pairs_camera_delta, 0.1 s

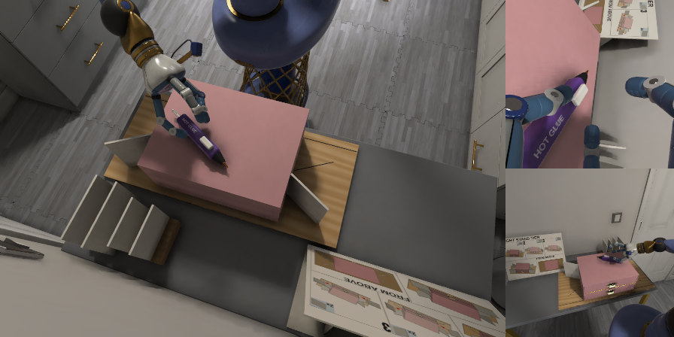R -120 -98 670, 57 81 15, -48 47 -74, 58, tips 0 -28 147, 41 24 144, -30 20 147. Base. Camera 807, -4 -36 -93

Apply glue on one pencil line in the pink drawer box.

position x=-20 y=+11 z=-17 rotation rx=+7.7 ry=+4.2 rz=+4.5 grip=+2 thumb thumb_x=+0 thumb_y=-5 thumb_z=+0 index index_x=+0 index_y=+0 index_z=+2 middle middle_x=+1 middle_y=-3 middle_z=+0 | base forward=+0 left=+0 turn_left=+0.0
